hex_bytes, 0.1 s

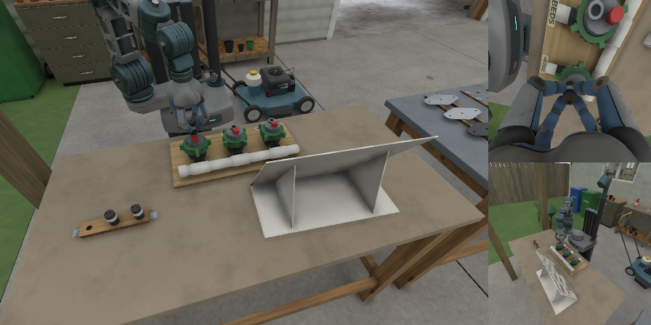R -176 493 656, 0 100 0, -22 0 -98, 21, tips 0 -20 156, 21 0 157, 0 20 157, -20 0 157. Base. Camera 647, -1 72 70, 100 1 0

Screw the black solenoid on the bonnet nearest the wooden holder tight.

8008008007FC816AB9F50800800800800800800800800800800800800800800800
